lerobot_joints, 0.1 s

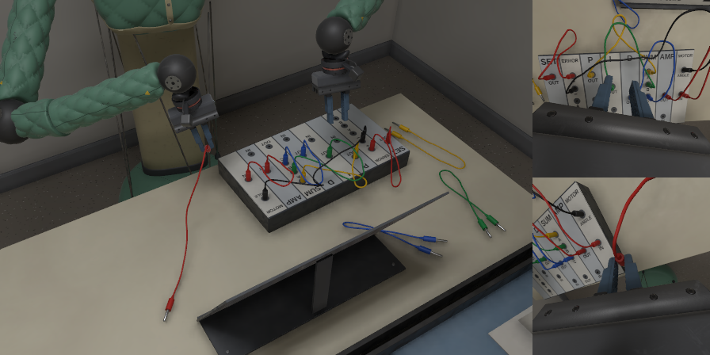R joints 51 20 -59 112 55 -100 68, 676 86 995, 13 23 -96, 10 -97 -22, 12. L joints 110 73 -123 122 71 -65 59, 683 426 1032, 31 3 -95, 9 -100 0, 29. Torso joints 771. Camera 1775 8 1938, -70 15 -70, 21 98 0
{"right_j1.pos": 51.0, "right_j2.pos": 20.4, "right_j3.pos": -58.8, "right_j4.pos": 111.9, "right_j5.pos": 55.3, "right_j6.pos": -99.5, "right_j7.pos": 68.1, "right_grip.pos": 11, "left_j1.pos": 109.7, "left_j2.pos": 72.6, "left_j3.pos": -122.8, "left_j4.pos": 121.8, "left_j5.pos": 71.1, "left_j6.pos": -64.6, "left_j7.pos": 59.0, "left_grip.pos": 26, "t1.pos": 770.9}

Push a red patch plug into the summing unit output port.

{"right_j1.pos": 52.4, "right_j2.pos": 17.6, "right_j3.pos": -63.7, "right_j4.pos": 114.8, "right_j5.pos": 48.5, "right_j6.pos": -96.7, "right_j7.pos": 64.5, "right_grip.pos": 0, "left_j1.pos": 109.7, "left_j2.pos": 72.5, "left_j3.pos": -122.8, "left_j4.pos": 121.8, "left_j5.pos": 71.1, "left_j6.pos": -64.6, "left_j7.pos": 59.1, "left_grip.pos": 26, "t1.pos": 771.1}
